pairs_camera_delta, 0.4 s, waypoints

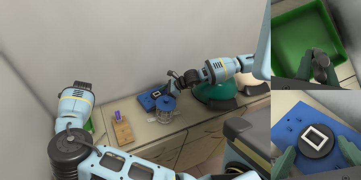R 149 25 863, -66 41 62, 21 -70 68, 80. L -290 124 756, -33 60 73, 25 -69 68, 16. Base. Camera 690, -6 -71 -71

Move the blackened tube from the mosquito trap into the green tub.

R: position x=+1 y=+2 z=+2 rotation rx=+0.2 ry=+0.3 rz=-0.2 | L: position x=+3 y=+30 z=+30 grip=-6 | base forward=+0 left=+0 turn_left=+0.0
